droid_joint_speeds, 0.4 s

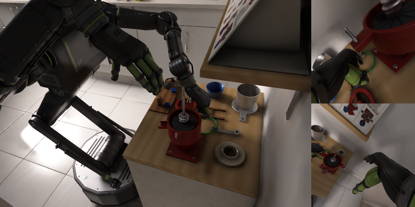R joints 116 54 -75 105 -95 97 -130, 467 -241 393, 0 0 -100, 100 0 0, 96, tips 15 -12 123, 21 106 124, 4 106 125, -13 107 122, -28 104 102. L joints 77 24 -94 88 48 -54 63, 561 14 34, -2 -10 -100, -96 28 0, 12, tips 17 -27 106, 18 -64 108, 6 -44 74, -10 -40 66, -21 -38 59. Torso joints 341. Base. Camera 687 -588 686, -34 66 -68, 92 37 -10

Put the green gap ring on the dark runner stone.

[0.00, 0.00, 0.00, 0.00, 0.00, 0.00, 0.00, 0.00, 0.000, 0.000, 0.000, 0.000, 0.000, 0.000, 0.000, 0.000, 0.000, 0.000, 0.000, 0.000, 0.000, 0.000, 0.000, -0.02, -0.02, -0.02, 0.04, -0.09, -0.09, 0.09, 0.91, 0.000, -0.003, -0.001, 0.001, 0.004, 0.000, 0.001, 0.000, -0.003, 0.000, -0.001, -0.003, -0.001, -0.002, -0.002, 0.000, 0.000, 0.000, 0.000]
